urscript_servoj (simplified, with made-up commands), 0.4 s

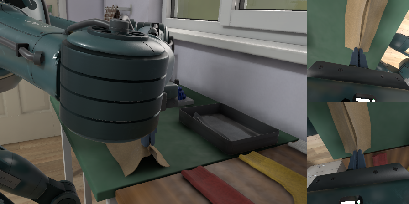R joints 75 67 -79 133 83 -93 -28, 328 -244 67, 0 -2 -100, 100 7 -1, 2. L joints 77 -3 -83 100 78 -99 14, 316 -100 68, 0 0 -100, -100 -6 0, 3. Torso joints 265. Base. Camera 130 -728 327, 37 87 -32, 92 -38 3
right: servoj([1.3024, 1.1611, -1.3741, 2.3218, 1.4565, -1.6228, -0.4899])
right: rq_move(250)
left: servoj([1.3393, -0.0448, -1.4529, 1.7390, 1.3655, -1.7311, 0.2468])
left: rq_move(249)
set_torso([0.265])
set_base([0.000, 0.000, 0.0000])

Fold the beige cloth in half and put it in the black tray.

right: servoj([1.3716, 1.1389, -1.3217, 2.2967, 1.5573, -1.6994, -0.4910])
right: rq_move(255)
left: servoj([1.4459, -0.0458, -1.4365, 1.7257, 1.4722, -1.7255, 0.2492])
left: rq_move(255)
set_base([0.000, 0.000, 0.0003])
